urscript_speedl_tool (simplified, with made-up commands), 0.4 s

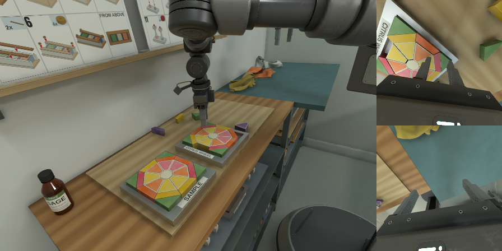R 485 146 1112, 0 100 0, 77 0 63, 110. L 30 346 680, 4 100 2, 17 -3 98, 41. Base. Camera 420, -5 47 88, 100 10 0

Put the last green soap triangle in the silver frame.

right: speedl(in_tool([0.000, 0.000, 0.000, 0.00, 0.00, 0.00]), a=5)
right: rq_move(0)
left: speedl(in_tool([0.088, 0.202, 0.009, 0.01, 0.33, 0.38]), a=5)
left: rq_move(161)
set_base([0.000, 0.000, 0.000])
